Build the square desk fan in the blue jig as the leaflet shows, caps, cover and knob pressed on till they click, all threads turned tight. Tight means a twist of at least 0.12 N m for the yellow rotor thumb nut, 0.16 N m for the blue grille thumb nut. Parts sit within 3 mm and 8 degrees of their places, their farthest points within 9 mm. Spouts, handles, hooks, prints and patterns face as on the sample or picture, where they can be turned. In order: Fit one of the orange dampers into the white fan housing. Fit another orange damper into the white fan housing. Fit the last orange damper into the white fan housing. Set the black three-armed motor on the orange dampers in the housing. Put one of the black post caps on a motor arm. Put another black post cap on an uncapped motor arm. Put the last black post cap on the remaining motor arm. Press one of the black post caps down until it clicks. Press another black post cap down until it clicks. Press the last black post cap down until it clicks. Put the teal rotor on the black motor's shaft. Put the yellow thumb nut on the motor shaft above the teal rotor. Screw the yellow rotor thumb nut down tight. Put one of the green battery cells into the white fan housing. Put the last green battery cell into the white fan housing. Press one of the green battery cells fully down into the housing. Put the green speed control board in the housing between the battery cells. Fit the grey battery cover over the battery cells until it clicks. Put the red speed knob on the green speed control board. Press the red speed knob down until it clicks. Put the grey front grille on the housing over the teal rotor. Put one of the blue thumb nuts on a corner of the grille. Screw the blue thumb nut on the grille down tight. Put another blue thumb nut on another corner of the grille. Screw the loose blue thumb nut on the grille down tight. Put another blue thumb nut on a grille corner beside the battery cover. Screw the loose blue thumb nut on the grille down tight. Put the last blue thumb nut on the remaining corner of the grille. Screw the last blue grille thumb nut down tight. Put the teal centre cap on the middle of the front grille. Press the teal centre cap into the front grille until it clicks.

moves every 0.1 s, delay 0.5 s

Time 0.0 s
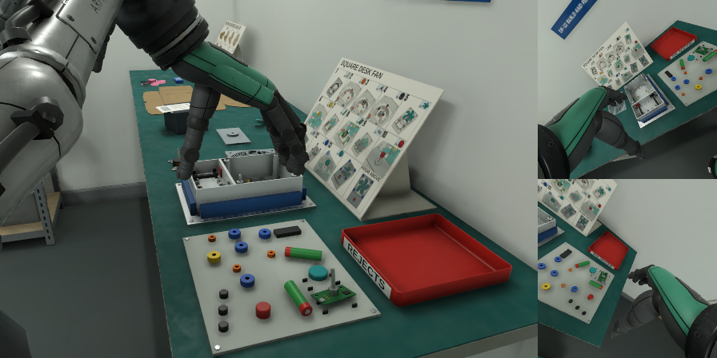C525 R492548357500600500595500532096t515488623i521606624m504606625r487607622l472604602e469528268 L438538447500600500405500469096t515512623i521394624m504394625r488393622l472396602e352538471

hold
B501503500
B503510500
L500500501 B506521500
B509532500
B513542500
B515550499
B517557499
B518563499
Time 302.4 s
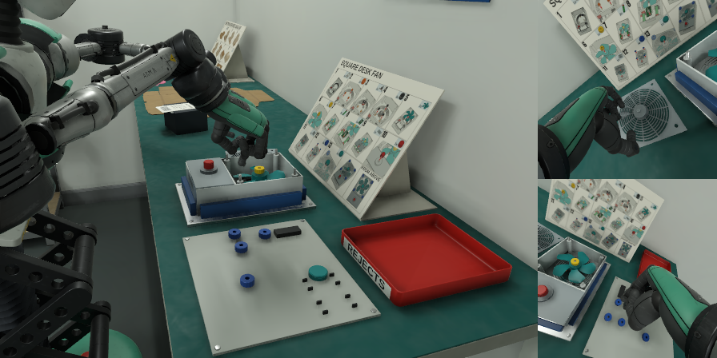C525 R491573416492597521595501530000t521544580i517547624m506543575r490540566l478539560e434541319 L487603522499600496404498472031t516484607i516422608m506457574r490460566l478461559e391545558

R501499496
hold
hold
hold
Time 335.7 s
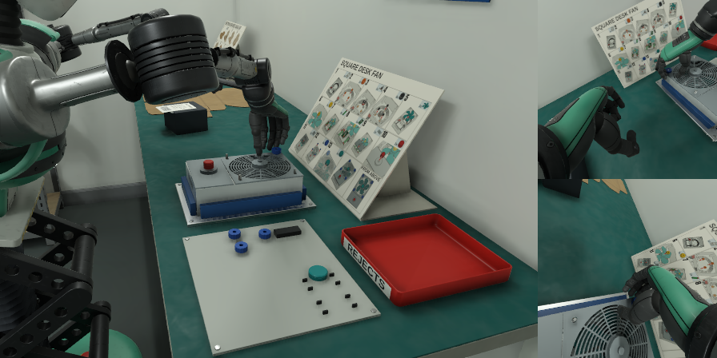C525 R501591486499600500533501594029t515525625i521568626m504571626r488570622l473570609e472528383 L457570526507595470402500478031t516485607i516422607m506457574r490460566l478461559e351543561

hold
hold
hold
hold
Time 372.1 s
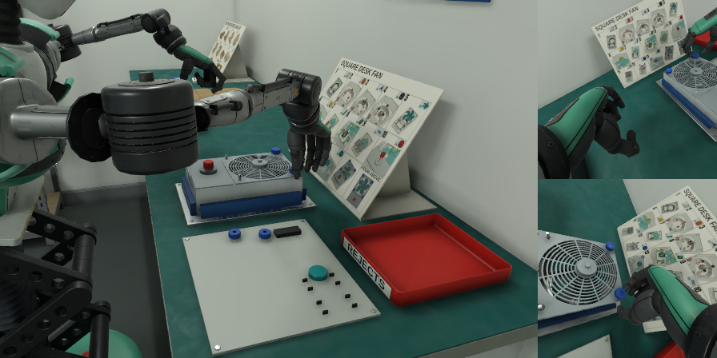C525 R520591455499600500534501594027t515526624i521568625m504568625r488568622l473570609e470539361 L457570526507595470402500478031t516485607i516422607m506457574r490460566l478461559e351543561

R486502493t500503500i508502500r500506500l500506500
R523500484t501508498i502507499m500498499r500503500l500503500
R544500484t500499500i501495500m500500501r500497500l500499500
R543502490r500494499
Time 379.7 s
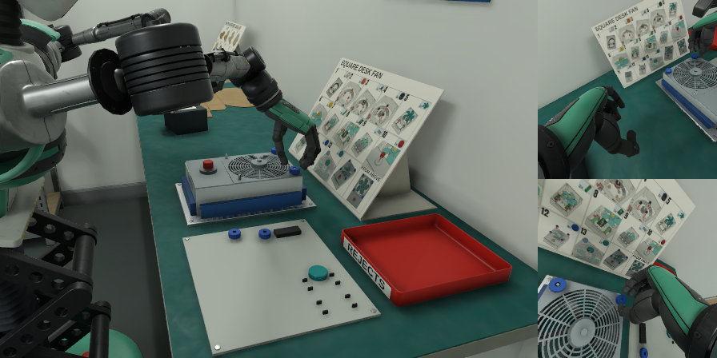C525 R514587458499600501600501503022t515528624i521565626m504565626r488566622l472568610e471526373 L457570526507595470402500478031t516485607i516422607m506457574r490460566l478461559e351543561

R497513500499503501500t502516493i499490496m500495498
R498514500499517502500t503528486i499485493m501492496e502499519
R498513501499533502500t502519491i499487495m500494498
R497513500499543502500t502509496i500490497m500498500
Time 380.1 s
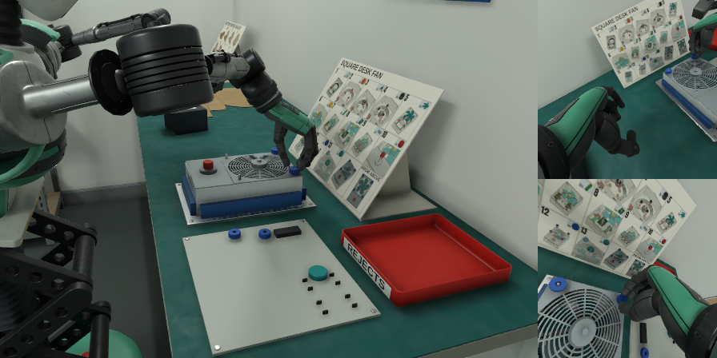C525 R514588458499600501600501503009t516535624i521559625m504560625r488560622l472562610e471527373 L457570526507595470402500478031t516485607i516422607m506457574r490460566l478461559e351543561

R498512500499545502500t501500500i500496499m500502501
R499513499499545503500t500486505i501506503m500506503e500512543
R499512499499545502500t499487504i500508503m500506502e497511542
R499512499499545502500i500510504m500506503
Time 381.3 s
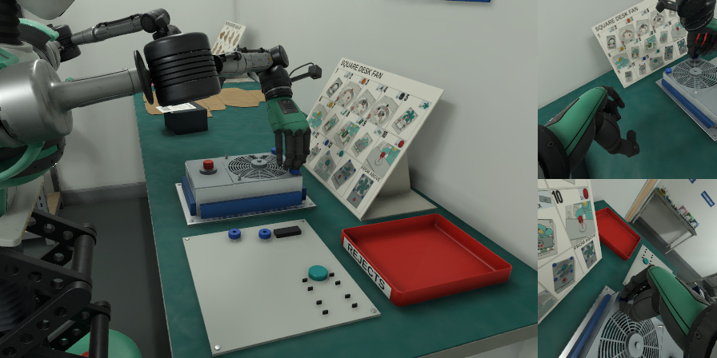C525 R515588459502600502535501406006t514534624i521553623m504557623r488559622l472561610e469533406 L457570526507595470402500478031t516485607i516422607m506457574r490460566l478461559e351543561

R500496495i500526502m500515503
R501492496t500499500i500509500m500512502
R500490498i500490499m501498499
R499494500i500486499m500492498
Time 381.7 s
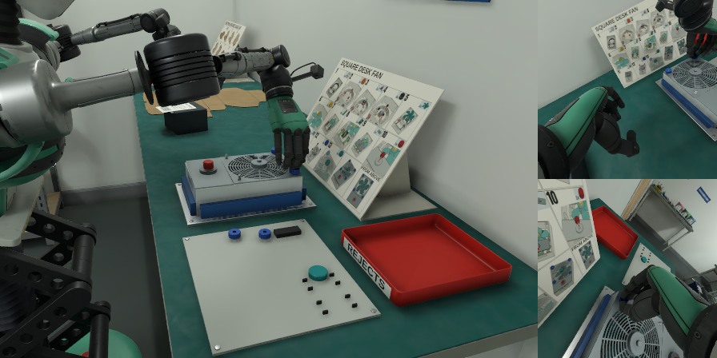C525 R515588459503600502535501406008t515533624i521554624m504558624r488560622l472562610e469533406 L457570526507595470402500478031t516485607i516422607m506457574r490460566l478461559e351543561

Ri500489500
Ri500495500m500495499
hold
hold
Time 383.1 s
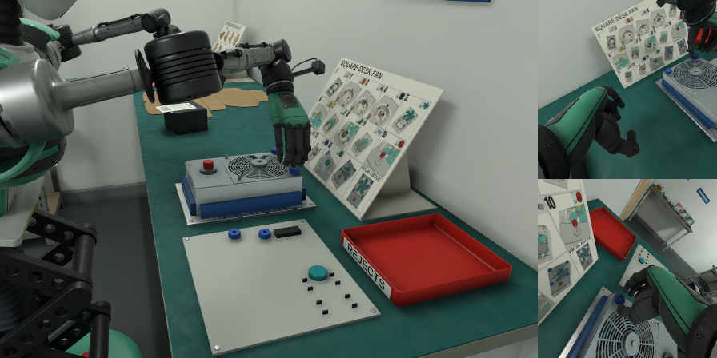C525 R515586458501600502536501407024t515527624i521567626m504566625r488567622l472569610e469531405 L457570526507595470402500478031t516485607i516422607m506457574r490460566l478461559e351543561

R500499500500470500500
R499500500500470500500e500493473
R499500500500469500500
R499499499500469500500
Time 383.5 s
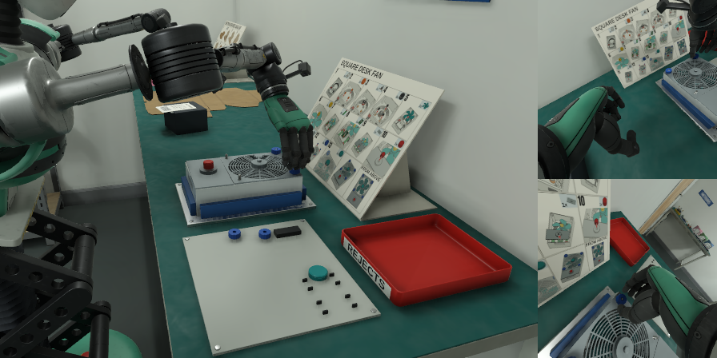C525 R515587458500600501566501425024t515527624i521567626m504566625r488567622l472569610e471528395 L457570526507595470402500478031t516485607i516422607m506457574r490460566l478461559e351543561

R499499499500471500500
R500499499501475500500
R500500500501480500500
R500500500500489500500
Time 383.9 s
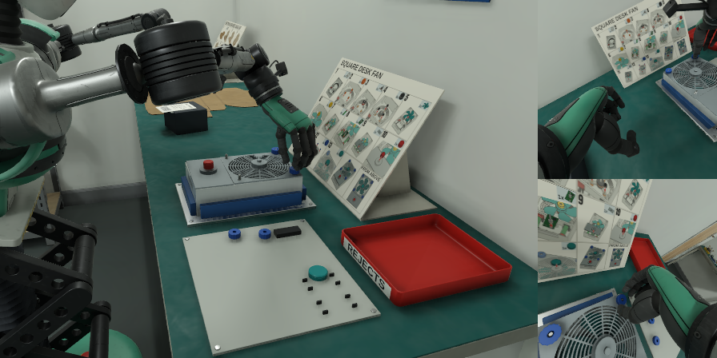C525 R515587458500600501589501454024t515527624i521567626m504566625r488567622l472569610e471526387 L457570526507595470402500478031t516485607i516422607m506457574r490460566l478461559e351543561

hold
R499500500
hold
hold
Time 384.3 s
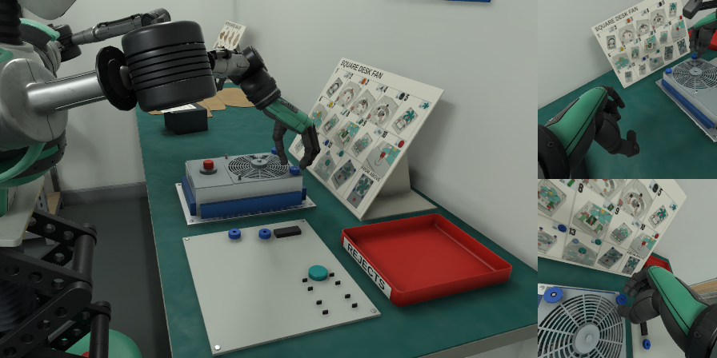C525 R514587458500600501600501493024t515527624i521567626m504566625r488567622l472569610e471526376 L457570525507595470402500478031t516485607i516422607m506457574r490460566l478461559e351543561

hold
R500501499t500505500i500493500m500495500r500494500l500494500
hold
R499501500t500505500i500493499m500495500r500494500l500494500
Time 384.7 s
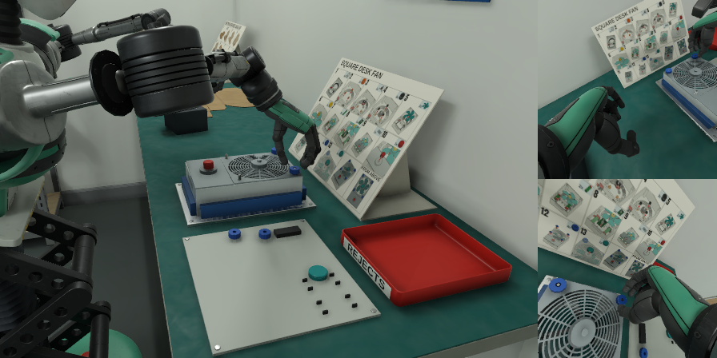C525 R514587458500600501600500503024t515527624i521567626m504566625r488567622l472569610e471527374 L457570526507595470402500478031t516485607i516422607m506457574r490460566l478461559e351543561

R499501500t500505500i500496499m500495500r500496500l500496500
R499505500t500505499i500496499m500499500
R499509500t502522492i500487496m500495498
R499511500t500505499i500499500m500499500e500500500
R498513500500502501500t501515494i500493497m500495498
R497513500500517502500t502516492i499492496m500495498
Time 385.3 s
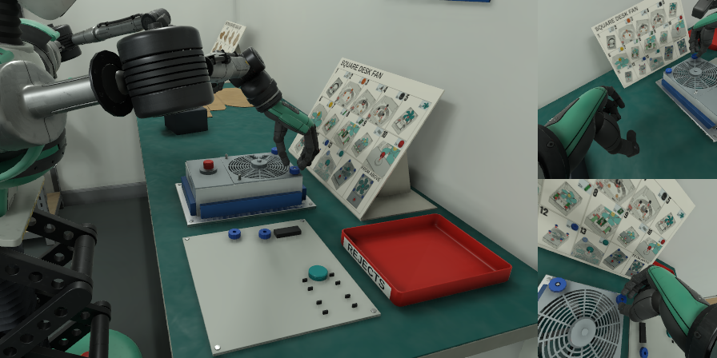C525 R514587458499600501600501503014t515532625i521560626m504561625r488561622l472563610e471527373 L457570526507595470402500478031t516485607i516422607m506457574r490460566l478461559e351543561

R498513501499533502500t500492503i500505502m500501502
R499512501499542502500e503504541
R499512501499545502500t500490503i501507504m500504503e501506544
R500513500499545502500t501490503i501508504m500504503e500511544
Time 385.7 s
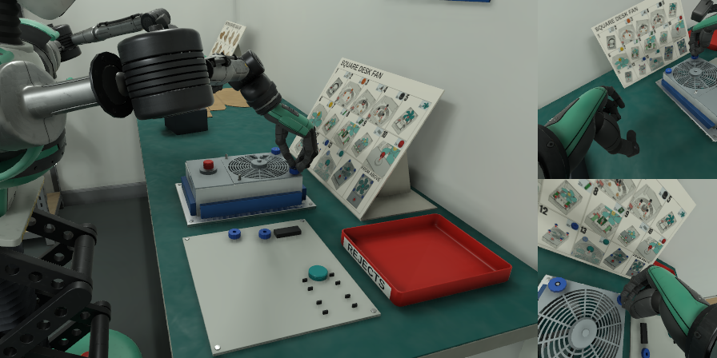C525 R514589458501600501600499502000t516543622i521554624m504557624r488559622l472561610e471527374 L457570525507595470402500478031t516485607i516422607m506457574r490460566l478461559e351543561

R500513500499545502500i501509503e498514542
R500513500500545502500t501499500i500511503m500504502
R499513500500542502500t500501500i500513504m500504503
R499513500500528502500i500514504
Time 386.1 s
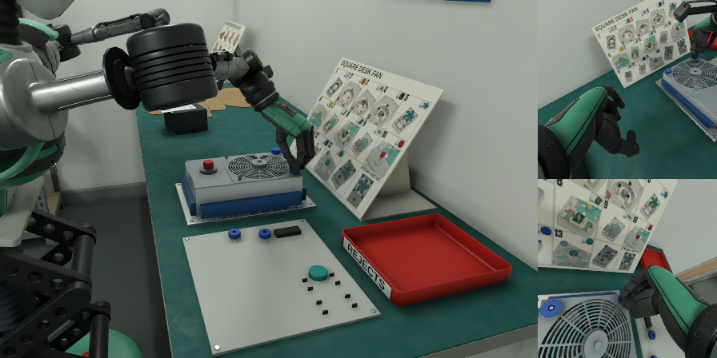C525 R514588458501600502591500459000t514543622i521554624m504555624r488559622l472561610e472527387 L457570525507595470402500478031t516485607i516422607m506457574r490460566l478461559e351543561

R498513500i500516504m499503504
Ri501517504
Ri501518504m499503504
R498512500t500497500i501520504m499507504r500502500l500502500
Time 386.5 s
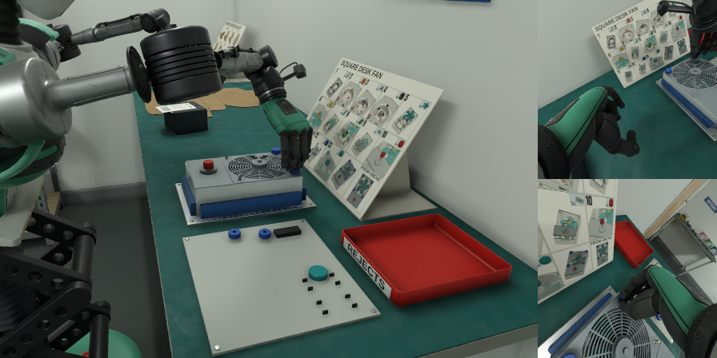C525 R515588459502600502556501417005t515535625i521552624m504557624r488559622l472561610e471530400 L457570526507595470402500478031t516485607i516422607m506457574r490460566l478461559e351543561

R499508500t500492500i500527503m499514504r500508500l500508500
R499502499t500492500i500528502m499516503
R500497497i500526501m499516503
R502493496i500506499m499514502
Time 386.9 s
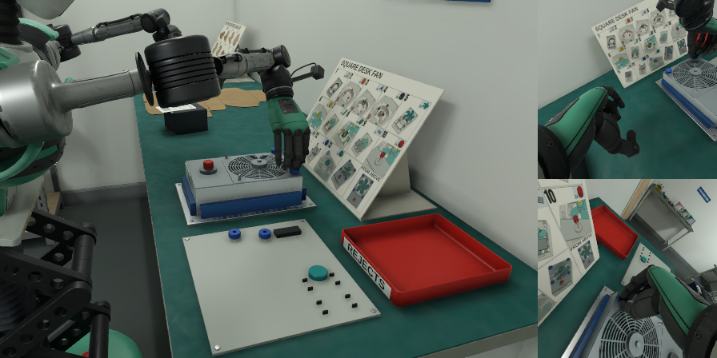C525 R515588459502600502535501406004t515536625i520553624m504557624r488559622l472561610e470533406 L457570525507595470402500478031t516485607i516422607m506457574r490460566l478461559e351543561

R501491498i500489499m500501499
R499493500i500485499m501494498
Ri500489499m501492498
hold
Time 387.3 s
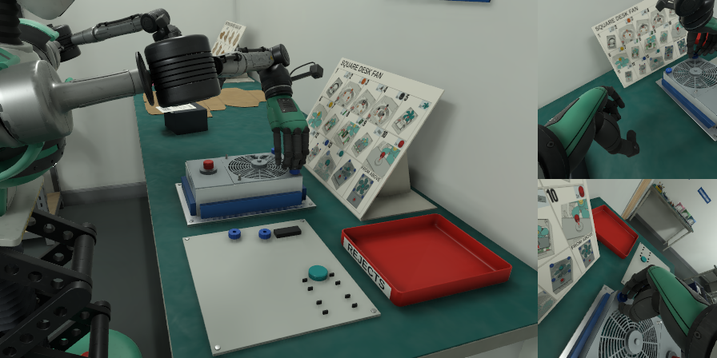C525 R514588459501600501535501406023t515530625i521572627m504562625r488565622l472567610e470533406 L457570526507595470402500478031t516485607i516422607m506457574r490460566l478461559e351543561

Ri500498500
hold
hold
R500500500
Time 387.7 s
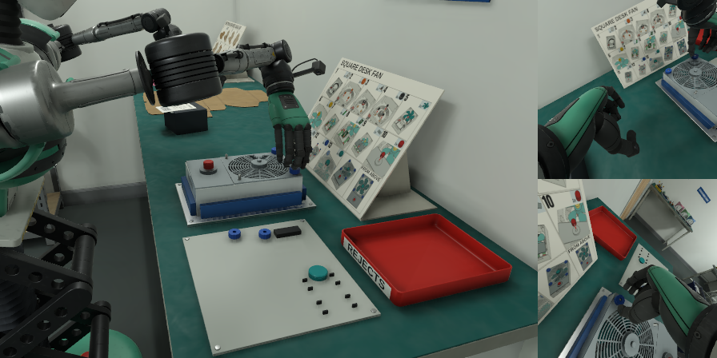C525 R515585458501600502535502406028t515527625i521570625m504570626r488567622l472569610e470532405 L457570525507595470402500478031t516485607i516422607m506457574r490460566l478461559e351543561

Rt500497500i500503500m500503500r500503500l500503500
R499499498500498500500t500494500i500506500m500506500r500506500l500506500
R498497497500495500500
R495496494500489500500e502489484
R493497491500483500500e502484476
R489499487500476500500e501479466
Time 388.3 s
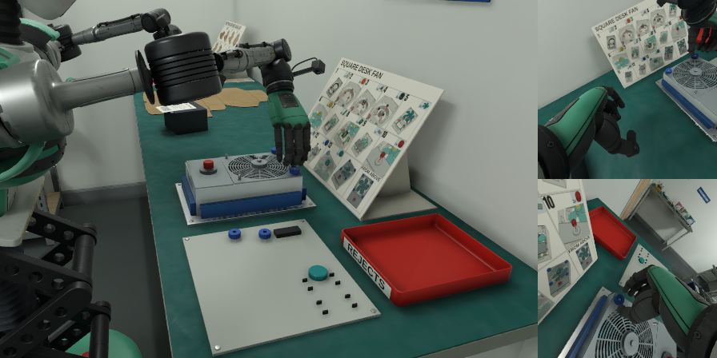C525 R515585458501600502535502406024t515527625i521566625m504567625r488567622l472569610e470532405 L457570526507595470402500478031t516485607i516422607m506457574r490460566l478461559e351543561

R487502484500472500500e501483460
R486504482500469500500e500488455
R487504482500468500500
R486505482500467500500
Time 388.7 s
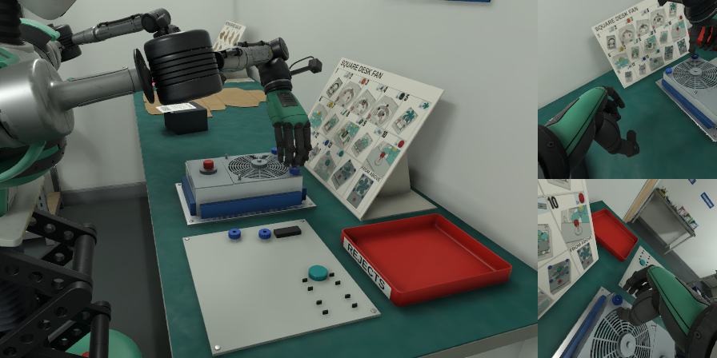C525 R514584457500600502544501410036t515522625i521572625m504572625r488572622l472575610e470528399 L457570526507595470402500478031t516485607i516422607m506457574r490460566l478461559e351543561

R486506482500468500500
R486506482500468500500
R487506482499468500500
R487508483499468500500
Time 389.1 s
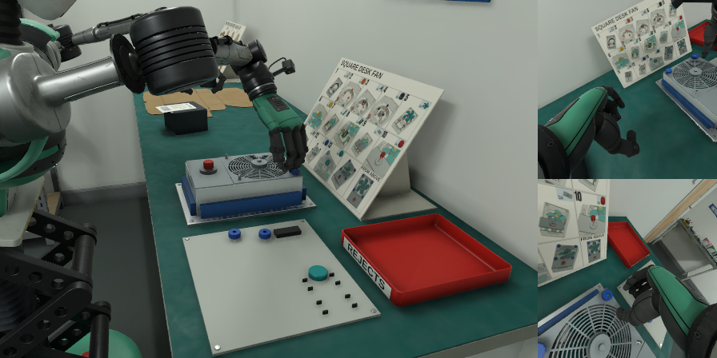C525 R508585450500600502576501435036t515521625i521572625m504573625r488573622l472575610e470522382 L457570526507595470402500478031t516485607i516422607m506457574r490460566l478461559e351543561

R488509483500468500500
R488509483500467501500
R488509483500467501500
R488509483500468500500
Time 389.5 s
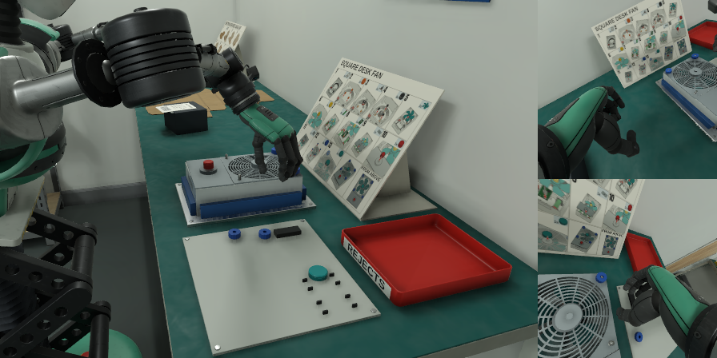C525 R503588444500600501595501470036t515521625i521572625m504573625r488573622l472575610e468523367 L457570526507595470402500478031t516485607i516422607m506457574r490460566l478461559e351543561

R488510483500468500500
R488509484500468500500e475512467
R488509484500467500500
R488509484500467500500
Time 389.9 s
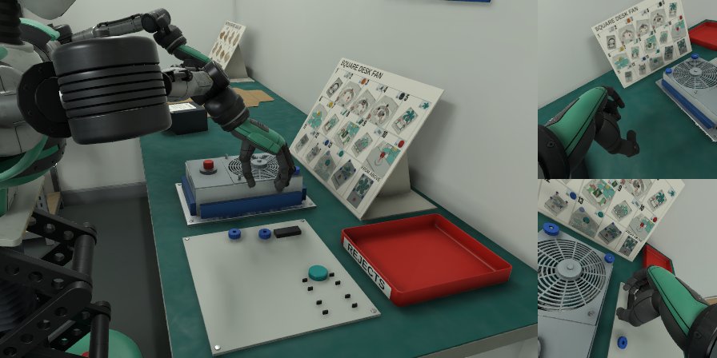C525 R498591437499600500599501516036t515521625i521572625m504573625r488573622l472575610e462528349 L457570526507595470402500478031t516485607i516422607m506457574r490460566l478461559e351543561

R488510483500467500500
R488510484500468500500
R488510485500468500500
R491508487500472500500
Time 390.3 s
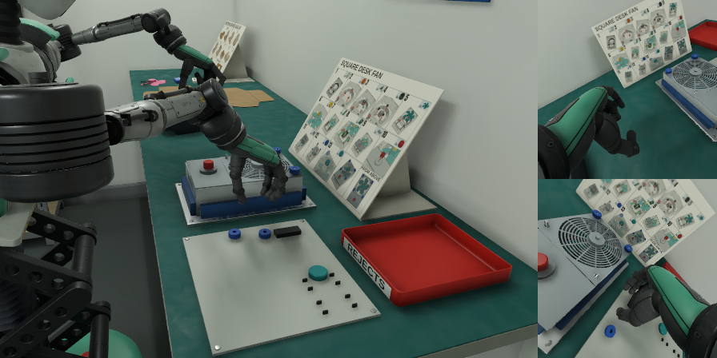C525 R493595430499600500582501558036t515521625i521572625m504573625r488573622l472575610e452535334 L457570525507595470402500478031t516485607i516422607m506457574r490460566l478461559e351543561

R492508490500478500500
R495506493500485500500
R496505496499491500500
R499502498499496500500
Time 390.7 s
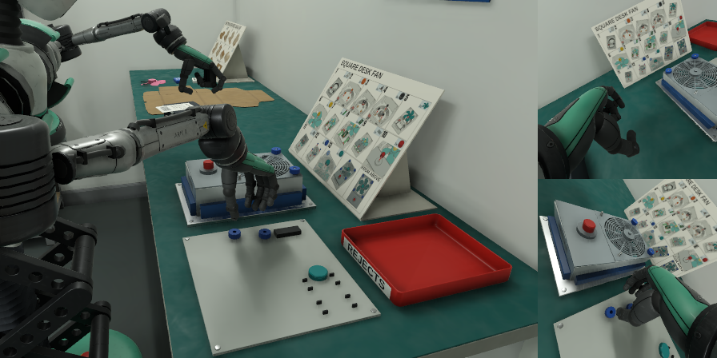C525 R488599424499600500548500588036t515521625i521572625m504573625r488573622l472575610e444540325 L457570525507595470402500478031t516485607i516422607m506457574r490460566l478461559e351543561

hold
hold
hold
hold
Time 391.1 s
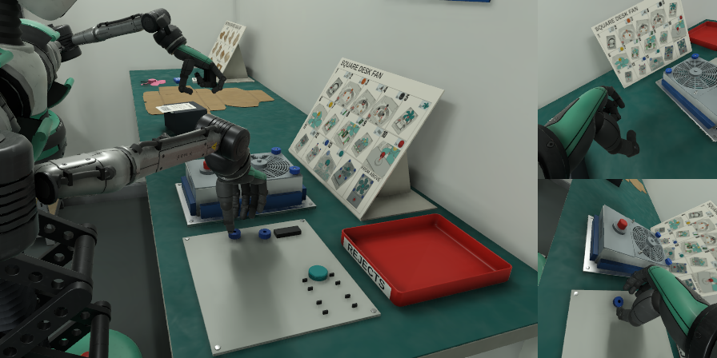C525 R485602420500600501518499598036t515521625i521572625m504573625r488573622l472575610e441542324 L457570525507595470402500478031t516485607i516422607m506457574r490460566l478461559e351543561

R499502500
R499505500
R500508500
R500510500
R500511500
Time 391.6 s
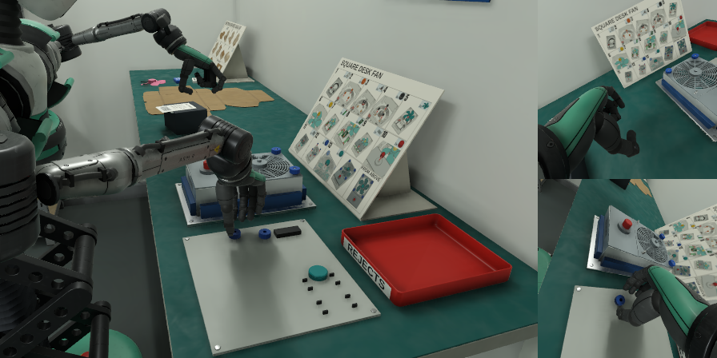C525 R485602419500600500515500599036t515521625i521572625m504573625r488573622l472575610e442542324 L457570525507595470402500478031t516485607i516422607m506457574r490460566l478461559e351543561

R500510500
R500507500
R500504500
hold
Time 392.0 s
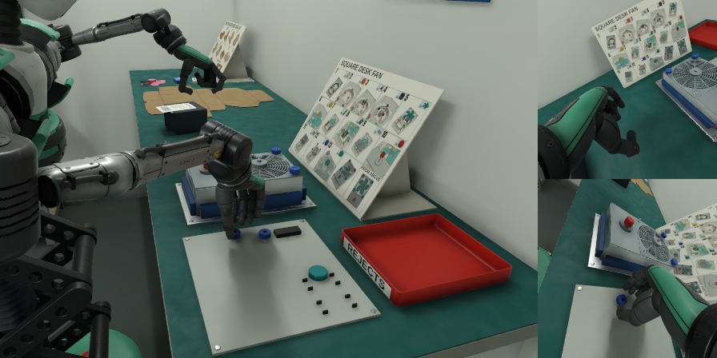C525 R485605419500600500515500599036t515521625i521572625m504573625r488573622l472575610e442542324 L457570525507595470402500478031t516485607i516422607m506457574r490460566l478461559e351543561

hold
hold
Rt500506500i500496500m500495500r500494500l500496500
hold
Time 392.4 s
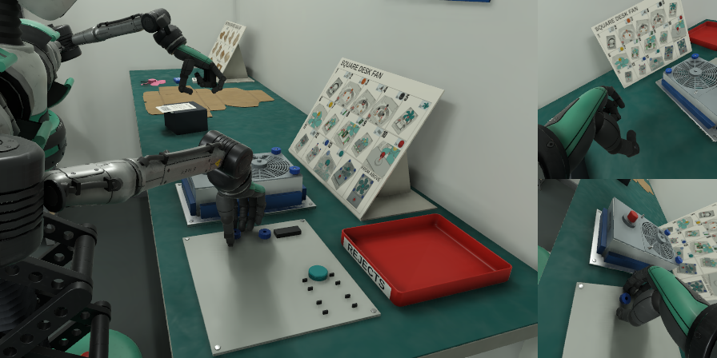C525 R485608420500600500514500599036t515521625i521572625m504572625r488573622l472575610e443543324 L457570525507595470402500478031t516485607i516422607m506457574r490460566l478461559e351543561

Rt500507500m500495500r500494500l500496500
Rt500506499i500496500m500495500r500494500l500495500
Rt500507499i500496500m500495500r500494500l500494500
Ri500496500m500495500r500494500l500494500
Rt500504500i500496500m500495500r500494500l500494500
Rt500503500i500496500m500495500r500494500l500494500
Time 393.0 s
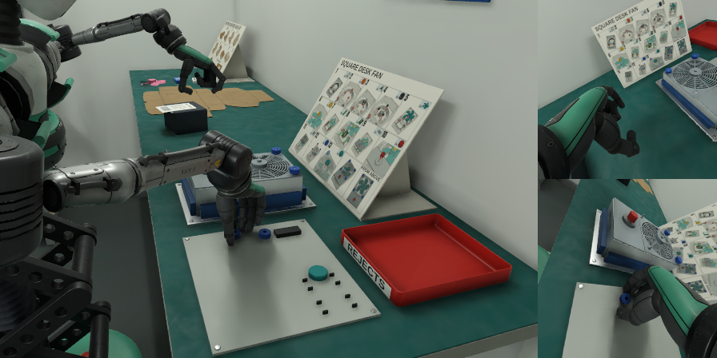C525 R485608420500600500515500599031t515523625i521570625m504569625r488568622l472572610e443543324 L457570526507595470402500478031t516485607i516422607m506457574r490460566l478461559e351543561

Rt500498500i500495500m500500499r500494499l501493500
Ri500495500m500501500r500494499l501493499
Rt501505499i500499499m500498499r500501500l500499499
Rt501511498i500498499m500496500
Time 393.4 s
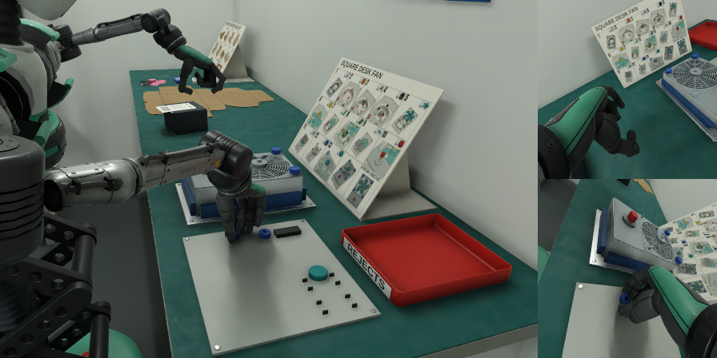C525 R485608420500600500514500599020t515529624i521566625m504563625r488561622l472565610e443543324 L457570526507595470402500478031t516485607i516422607m506457574r490460566l478461559e351543561

Rt501514497i500495498m500496499
Rt501511497i500493498
R500501499t500510497i500492498m500495498
R500500499
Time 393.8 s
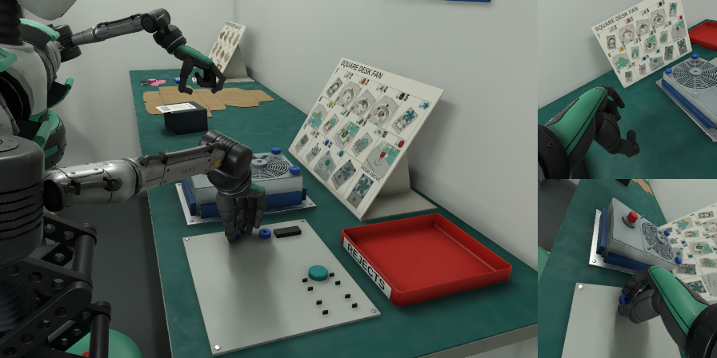C525 R485608420500600501515499599019t515528624i521563626m504562625r487553621l473556609e443543324 L457570526507595470402500478031t516485607i516422607m506457574r490460566l478461559e351543561

R499495501
R499489503
R499479509500501500500t500507499i499496499m501496499e504491503
R497471517500502500500e509487508
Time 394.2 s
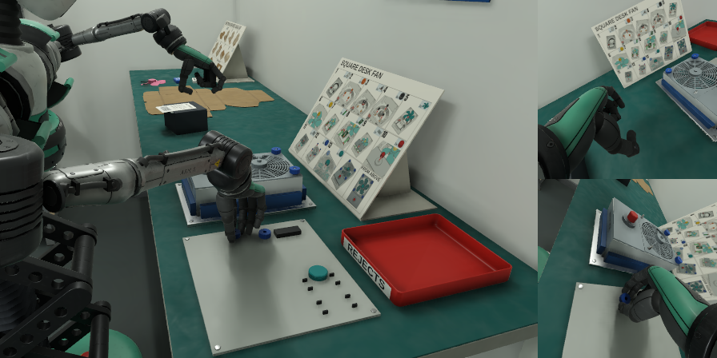C525 R485608420500600500515500599015t515532624i521563625m504561625r488556622l472558609e443543324 L457570526507595470402500478031t516485607i516422607m506457574r490460566l478461559e351543561

R495465527500503500500t500507498e514483512
R494462537500503500500t500508498
R493464546500504500500
R492470552500505500500
R491479557500506500500e530473544
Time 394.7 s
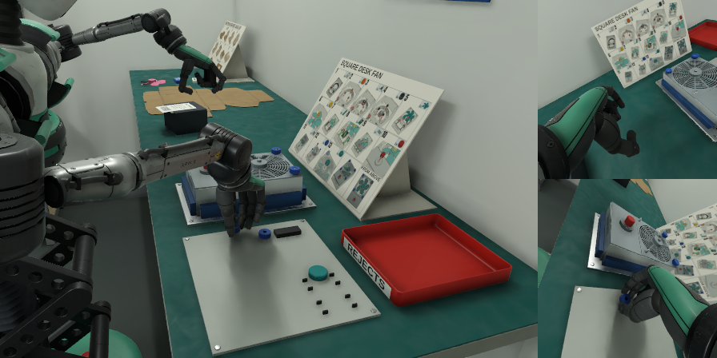C525 R484602422500600500515500599016t515531625i521563625m504561626r488556622l472558609e444540326 L457570525507595470402500478031t516485607i516422607m506457574r490460566l478461559e351543561

R490487560501506500500t500509497e528472551
R490494561501506500500t500510497i500495498m500495498e525476554
R490499558501506500500t500511497i500494498e520480555
R491503550501505500500
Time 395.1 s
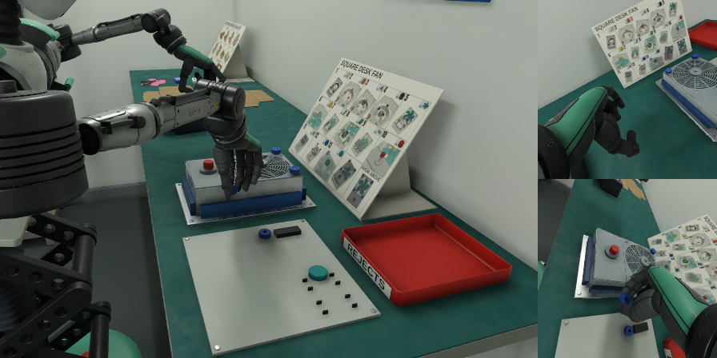C525 R482588438499600499520501598016t515531625i521563625m504561626r488556622l472558609e454531336 L457570525507595470402500478031t516485607i516422607m506457574r490460566l478461559e351543561

R493505539501504500500
R497505525501503500500
R499505513
R500504504
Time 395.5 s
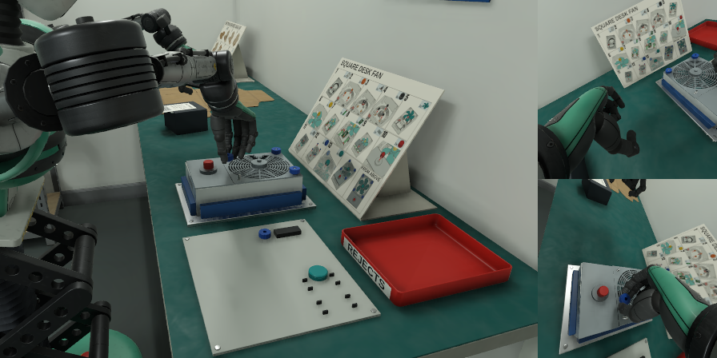C525 R478583462499600499528501596016t515531624i521563625m504561626r488556622l472558609e465521358 L457570526507595470402500478031t516485607i516422607m506457574r490460566l478461559e351543561

hold
hold
hold
hold
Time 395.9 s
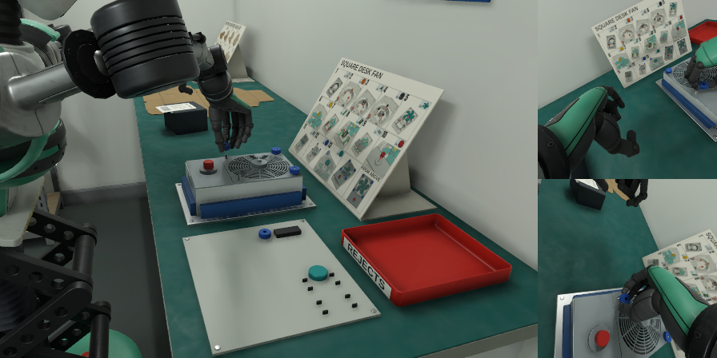C525 R475585475499600499533501594015t515531624i521562625m504561626r488556622l472558609e467520369 L457570526507595470402500478031t516485607i516422607m506457574r490460566l478461559e351543561

hold
R500500500
R500501501
R501503501
R501505501i499495499m500494497
R501507500
R500507500
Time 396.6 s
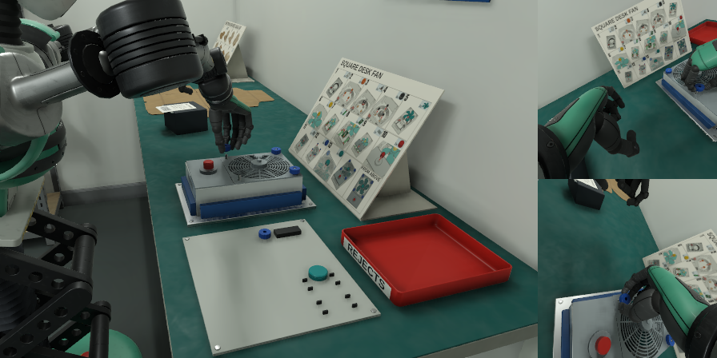C525 R476586476499600500533501594015t515531624i521562625m504561626r488556622l472558609e468520370 L457570526507595470402500478031t516485607i516422607m506457574r490460566l478461559e351543561

R500505500
R500503500
hold
hold
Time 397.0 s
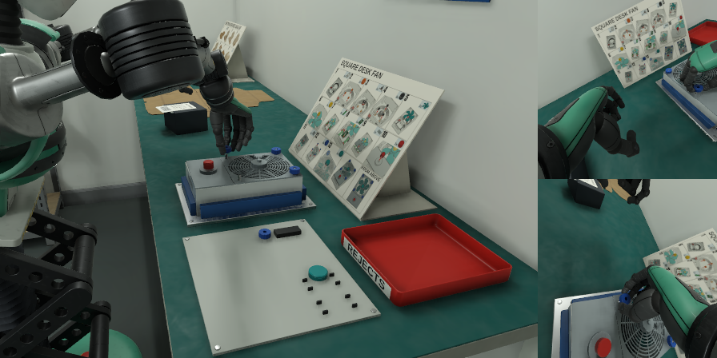C525 R476588477499600500533501594015t515531624i521563625m504560625r488556622l472558609e468521371 L457570526507595470402500478031t516485607i516422607m506457574r490460566l478461559e351543561

hold
Rt500506499i500497499m501497499
Rt500499500i500499500m500499500
Ri500501500m500501500r500501500l500501500
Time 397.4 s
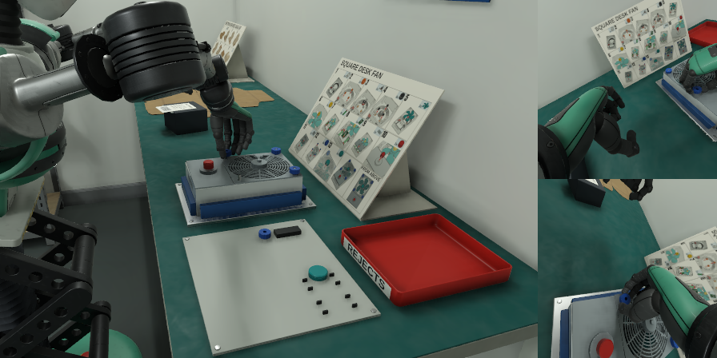C525 R476590477499600500533501594015t515531624i521563625m503560625r488556622l472558609e469522371 L457570526507595470402500478031t516485607i516422607m506457574r490460566l478461559e351543561

Rt500499500i500502500m500502500r500502500l500502500
Rt500499500i500503500m500503500r500503500l500503500
Rt500498500i500503500m500503500r500504500l500504500
Rt500496500i500504500m500505500r500509500l500509500
Rt500497500i500502500r500509500l500509500
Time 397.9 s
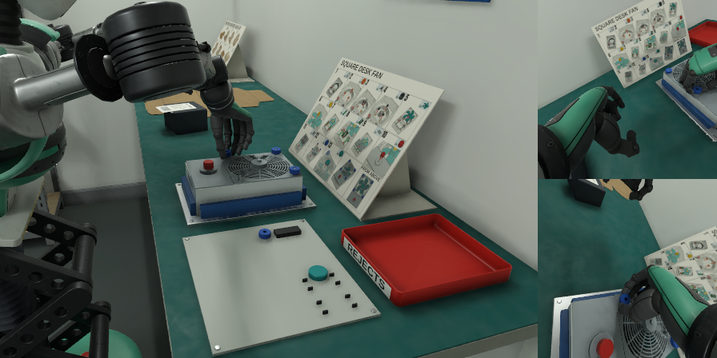C525 R476590477499600500533501594017t515529625i521563625m504560625r488556622l472558609e469522371 L457570526507595470402500478031t516485607i516422607m506457574r490460566l478461559e351543561

Rt500499500
hold
R488501503
R467502508e498489512
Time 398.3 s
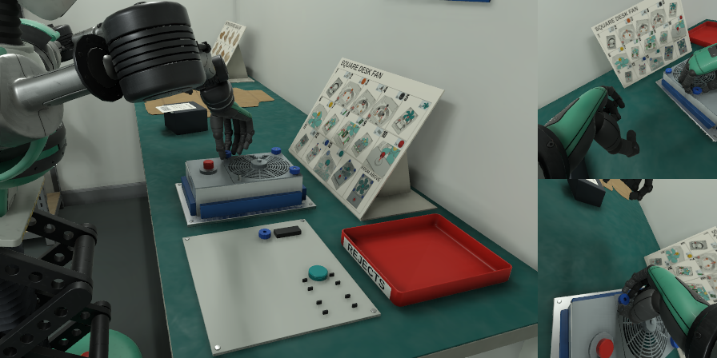C525 R476590477499600500533501594024t515527625i521567625m503565625r487562622l472564609e469522371 L457570526507595470402500478031t516485607i516422607m506457574r490460566l478461559e351543561

R464502506e498490511
R484500497e498496501
R514500488500501500500e499503486
R539499483
